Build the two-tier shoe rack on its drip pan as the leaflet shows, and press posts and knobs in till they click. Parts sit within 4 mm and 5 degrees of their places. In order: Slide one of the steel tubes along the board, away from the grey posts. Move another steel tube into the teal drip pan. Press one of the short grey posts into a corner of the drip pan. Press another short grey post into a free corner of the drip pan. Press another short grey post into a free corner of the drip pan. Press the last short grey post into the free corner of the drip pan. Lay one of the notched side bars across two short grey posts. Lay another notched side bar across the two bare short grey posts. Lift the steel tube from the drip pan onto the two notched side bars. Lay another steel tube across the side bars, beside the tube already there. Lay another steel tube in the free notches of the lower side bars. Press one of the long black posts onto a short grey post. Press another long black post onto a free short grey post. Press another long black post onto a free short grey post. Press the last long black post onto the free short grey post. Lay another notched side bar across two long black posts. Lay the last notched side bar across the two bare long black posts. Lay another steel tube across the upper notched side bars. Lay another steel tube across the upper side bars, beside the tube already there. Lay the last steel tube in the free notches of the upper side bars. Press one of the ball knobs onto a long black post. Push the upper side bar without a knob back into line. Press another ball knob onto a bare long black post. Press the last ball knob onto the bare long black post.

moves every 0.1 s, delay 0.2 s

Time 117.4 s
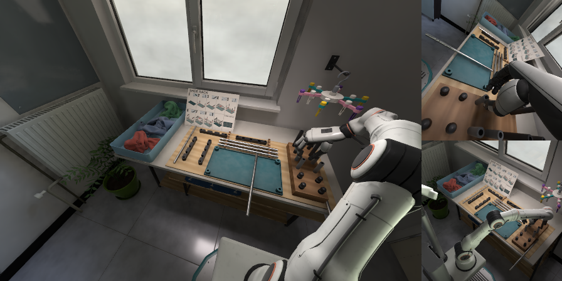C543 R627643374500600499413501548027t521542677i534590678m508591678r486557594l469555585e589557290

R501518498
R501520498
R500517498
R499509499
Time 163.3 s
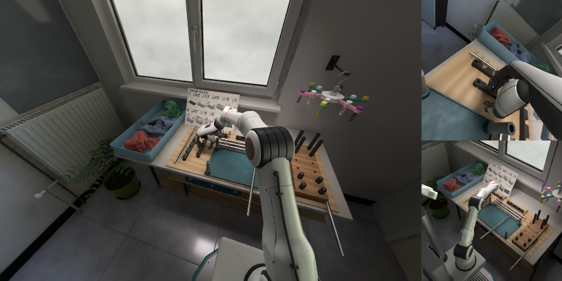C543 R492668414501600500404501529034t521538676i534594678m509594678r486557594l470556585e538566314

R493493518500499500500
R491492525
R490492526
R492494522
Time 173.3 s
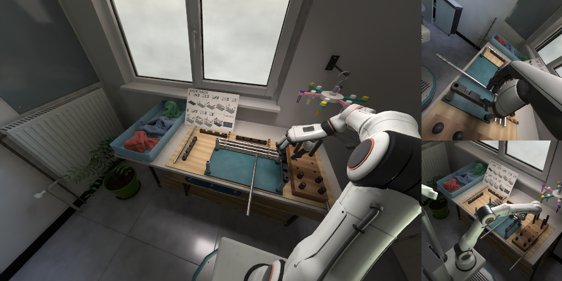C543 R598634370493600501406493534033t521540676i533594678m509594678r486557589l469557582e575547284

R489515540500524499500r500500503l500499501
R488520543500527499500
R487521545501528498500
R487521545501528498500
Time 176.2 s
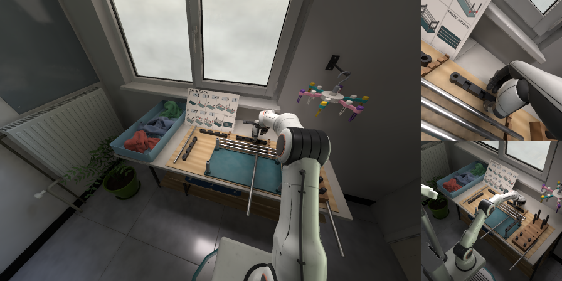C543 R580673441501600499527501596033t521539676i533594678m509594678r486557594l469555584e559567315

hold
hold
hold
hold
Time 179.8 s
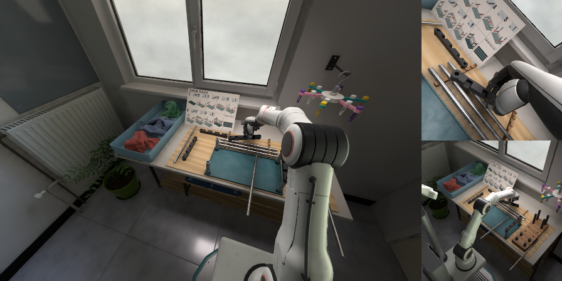C543 R559658430502600500484500599019t522545677i534586678m509586678r486560579l469559572e555555303

R455485475499473502500
R455485475499473502500
R456485476499473502500
R454485475499472502500
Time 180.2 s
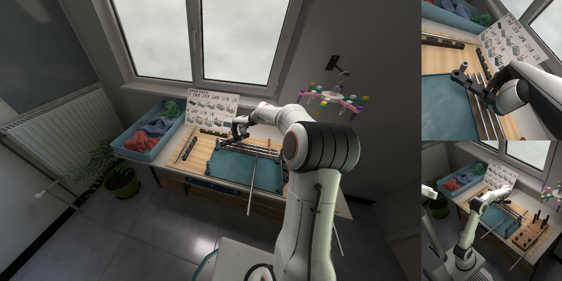C543 R540652420502600501446500584019t522545677i534586678m509586678r486560579l469559572e552550298

R455484475498473502500
R456485475498474502500
R457486476499474502500
R462487478499476502500
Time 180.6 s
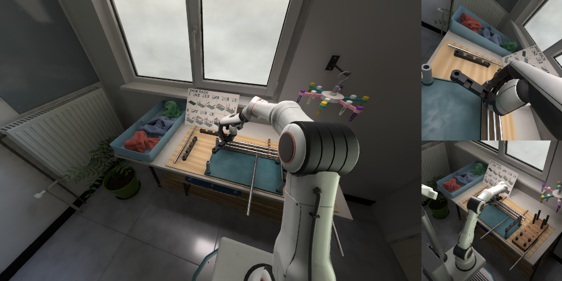C543 R520646409501600500417501556019t522545677i534586678m509586678r486560579l469559572e548549297

R468490481498481501500
R479497487498487501500
R489505492499493501500
R496510496499497501500
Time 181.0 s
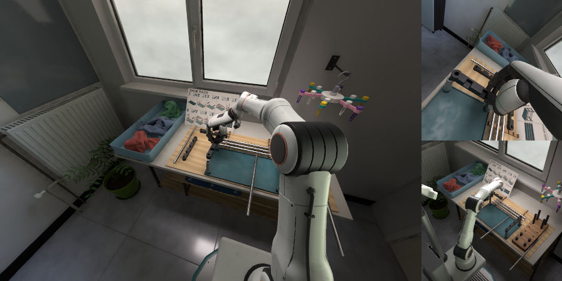C543 R506642402500600500405501530019t522545677i534586678m509586678r486560579l469559572e545550298

R499511498
R500507499499500501500
hold
hold
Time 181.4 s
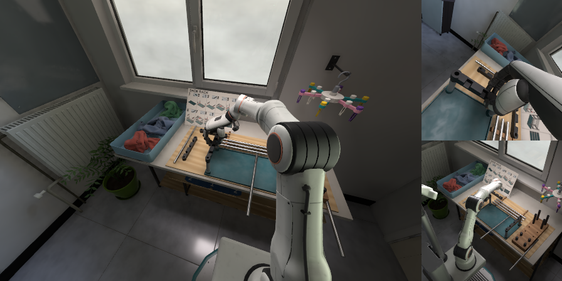C543 R505647401500600499404500527019t522545677i534586678m509586678r486560579l469559572e544551299

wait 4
R501498498
R502498498
hold
hold
hold
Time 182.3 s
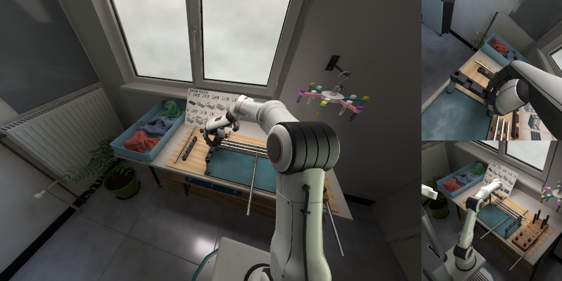C543 R505647401499600499404500528019t522545677i534586678m509586678r486560579l469559572e545551299

R501501499
R501503499501500499500
R501504498
R500503498
hold
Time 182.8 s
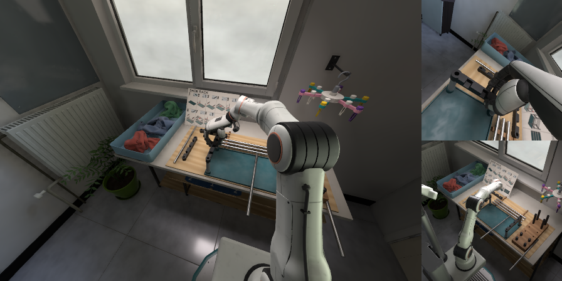C543 R505648401500600499404500528019t522545677i534586678m509586678r486560579l469559572e544551299

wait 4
R501500499t500505499i500497499m500497499
Rt499500500i500499500m500499500
Rt500499500i500501500m500501500
Rt500499500i500502500m500502500
Rt500498500i500503500m500503500
Rt500498500i500503500m500503500
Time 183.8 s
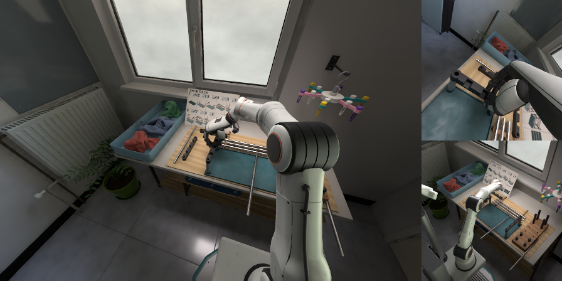C543 R505649401500600499404500528022t521543677i534587678m510587678r486560579l469559572e544551300

R501497498t500496500i500505500m500506500r500500504l500498505
R501495499t500498500r500498505
R500490499m499502500r500498510l501498508
R500484499r500498507
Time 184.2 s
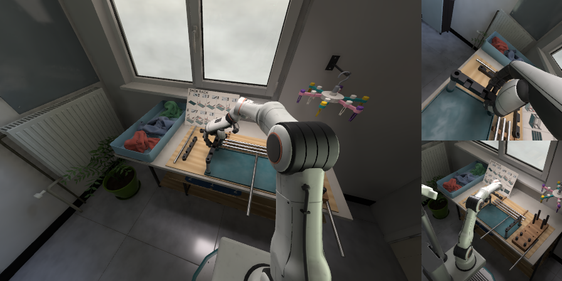C543 R506649401500600499404500528031t521540677i534592678m510592678r486560582l469558575e544551299

R500482499r500500505l500501504
R501484499r500500503l500500502
R501491499r500500503l500500502
R501496499
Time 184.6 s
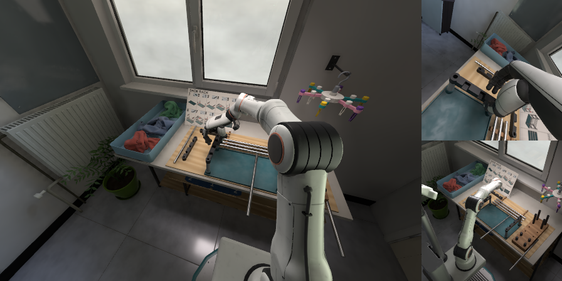C543 R505643401500600500404500528032t521540677i534593678m509593678r486558591l469557582e545550298

Rr500499502l501499501
Rl501499501
hold
Rt500494501i499508502m500495496
Rt499478503i496526504m499478479
Rt500459502i492542501m499471455
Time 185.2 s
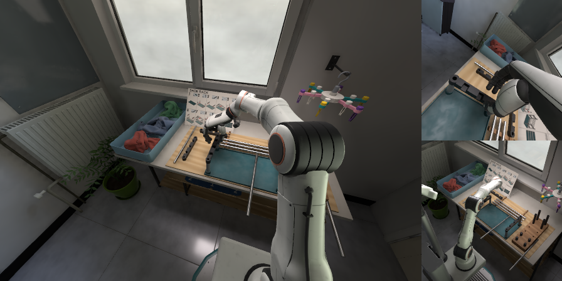C543 R505641401500600499404500528032t521540677i534594678m509593678r486557594l470556584e545550298

Rt501455497i493541496m500478440
Rt501468495i492526494m501492459l500500501
Rm501499482
Rm501500493
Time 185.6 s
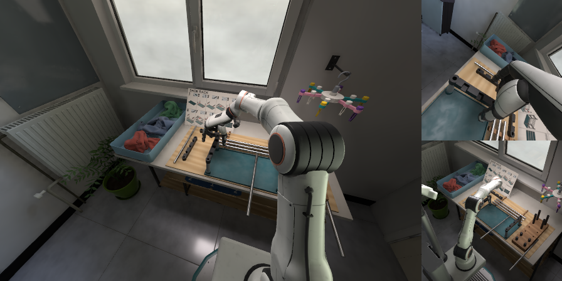C543 R505641401500600499404500528086t521493678i526641679m508561619r486557594l470556584e545550298

Rm500501494
R501499498t500508502i500498501m500501496
R506499494t500513502i500493502
R511498490t500515501i500489502
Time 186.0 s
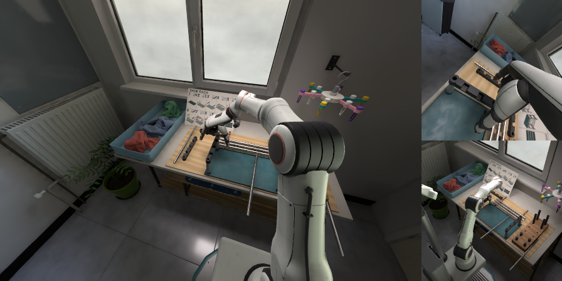C543 R505641401500600499404500528099t521485675i522648676m509562606r486557594l470556585e545550298

R515497488t500511500i500490500
R517498487500501500500t499509499i499494498
R517498487t500511500
R516498487t500512500i500494499
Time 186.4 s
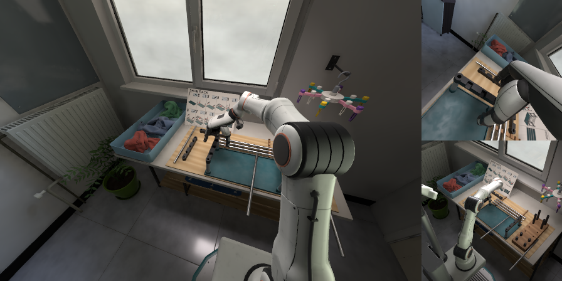C543 R510641397500600500404500528073t522502677i522632680m509562606r486557594l470556585e547547293

R517498487t500512500i500489500
R517498486t500509499i500487500
R516497486t500508494i500487498
R516498487499501499500t500509488i500488490
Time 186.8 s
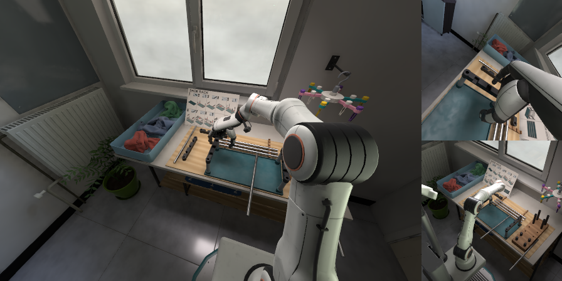C543 R517641392500600500404500529054t521517677i521622678m509562606r486557594l470556585e549544288

R516498487t500507486i501487482
R517498486t500503492i502489483
R517498486500500500500t502505490i502490490
R517498487t503510492i502490496
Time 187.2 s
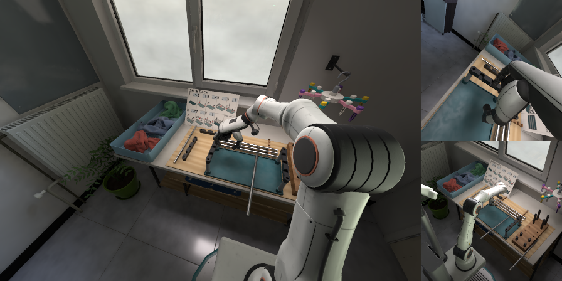C543 R524640386500600499404501530033t522528663i522603663m509562606r486557594l470556585e550542284

R516497487t502512494i501494499
R516498486i501495500
R516498487499501499500i500495500
R516498487t500502500i500496500
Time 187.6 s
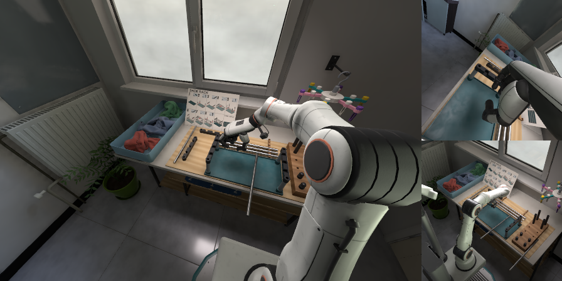C543 R531639381500600500404500530017t524539655i524593656m509562605r486557594l470556585e552540279

R516498487
R516498486500500500500t500502500
R517498486t500499500i500498499
R517498487t500504498i501494497m500500498r500501497l501500498
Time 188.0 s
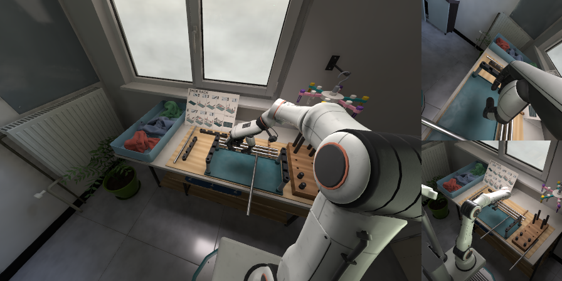C543 R538639376501600500405501531012t524542654i525589657m509562605r486557594l470556585e553539275

R516499487t500501500i500499500m500501500r500501500l501500500
R515500487499501500500t501505499i501496499m500500498r500500498l500500498
R516501487t500500501i500502501m500500502r500500501l500500501
R516502487
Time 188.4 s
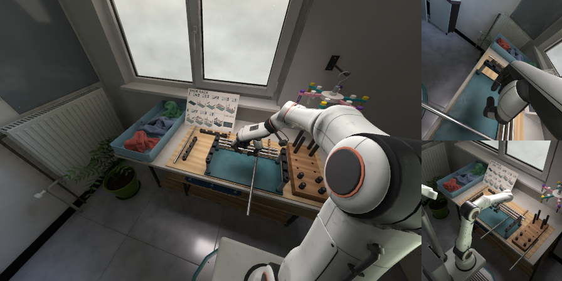C543 R545639370500600500405500531008t524545654i525587656m509562604r486557593l470556584e554537272

R516504487
R515506488
R514508489500500499500
R513511489
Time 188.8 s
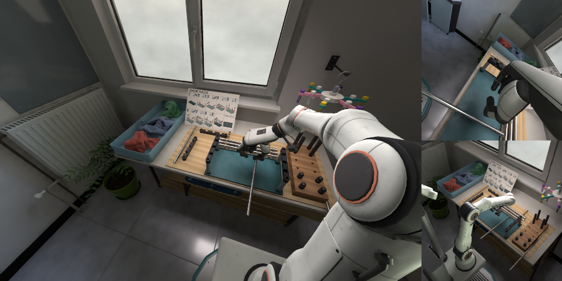C543 R552640365500600499405500532008t525545654i525588656m509561606r486557593l470556585e555537269

R512513490
R510515491499501500500
R509517493
R507518495
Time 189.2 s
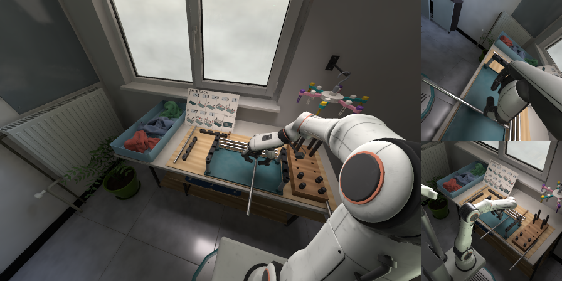C543 R558646361500600500405501532008t524545654i525588656m509562606r486557594l470556585e556537269

R505519496
R503518497
R502519497
R501520498
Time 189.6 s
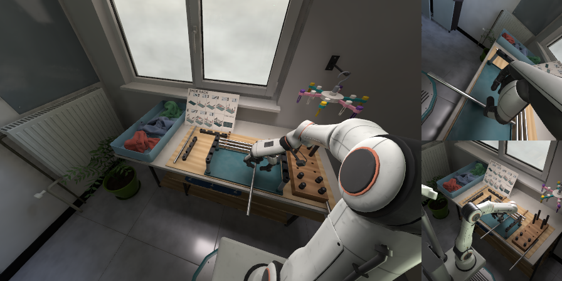C543 R560654359500600499405501532008t524545654i525588656m509562606r486557594l470556585e558538272

R501519499
R500519499
R500519499
R500519499
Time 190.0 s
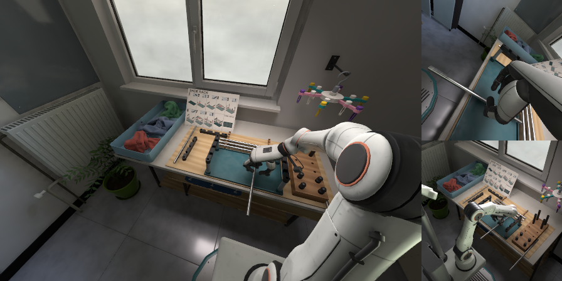C543 R561663358500600499405501532008t524545654i525588656m509562606r486557594l470556585e560540277

R500519499
R500517499
R500510499
hold
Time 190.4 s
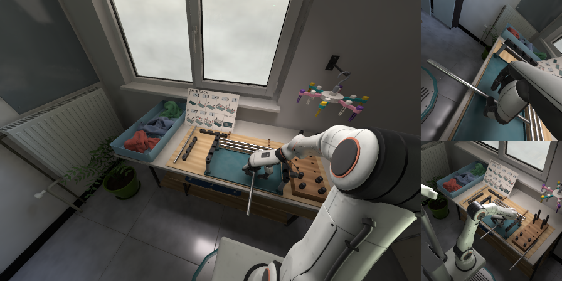C543 R561672358500600498405501532008t524545654i525588656m509562606r486557594l470556585e562542281

hold
hold
hold
hold
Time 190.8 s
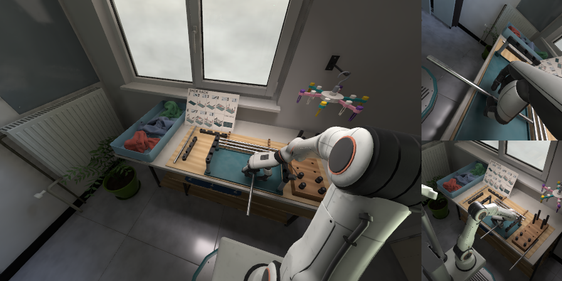C543 R561673358500600499405501532008t524545654i525588656m509562606r486557594l470556585e562542281

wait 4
R500507501
R500514502
R500514501
R500510500
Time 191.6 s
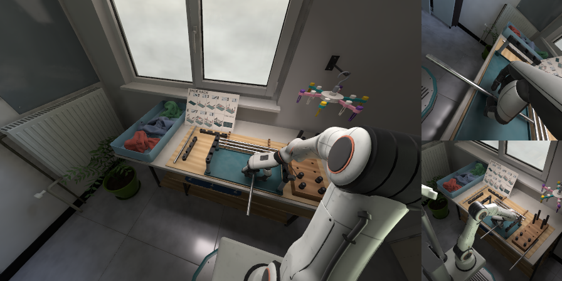C543 R561677359500600499405501532008t524545654i525588656m509562606r486557594l470556585e563543284

R500505499
hold
hold
hold
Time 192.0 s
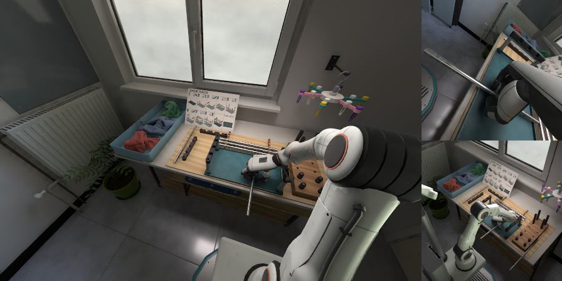C543 R561679359500600499405501532008t524545654i525588656m509562606r486557594l470556585e564544285

hold
R500499498t500505500i500496500
hold
Ri500495500
Rt500503500i500495500
Rt500498500i500499500
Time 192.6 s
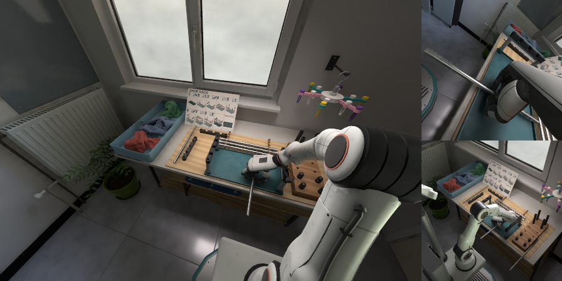C543 R561679359500600499405501532003t525549654i525585656m509561606r486557594l470556585e564544285

Rt501503498i501496498m500500498r500500499l500500498
Rt501509495i502491494m500499495r500500496l500500496
R500499499t501514494i502487493l501501496
R500496499m500500495r500500496l501501496
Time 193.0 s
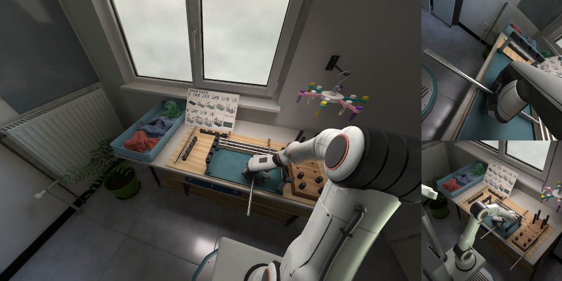C543 R561679359500600499405501532001t525549654i526583656m509561604r486557593l470556583e564544285

R500493499i502488494m500500495r500500496l501501497
R500490499t502513495i502487494m500500495r499500496l501501497
R500489499m500500496r499501496l500501497
R500488499m500500496r500501496l500501497
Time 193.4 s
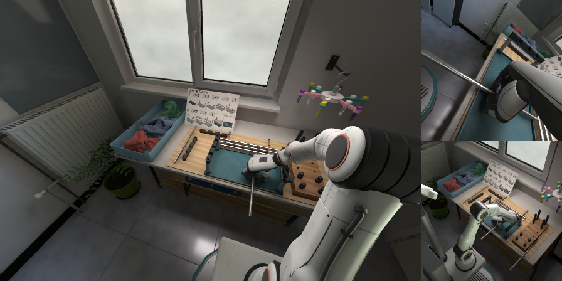C543 R561678359500600499405501532000t524551653i526582655m509561597r486557587l470557578e563543284

R500488499m500500496r500501496l500501497
R500492499
Rm500502498r499501497l500501497
hold
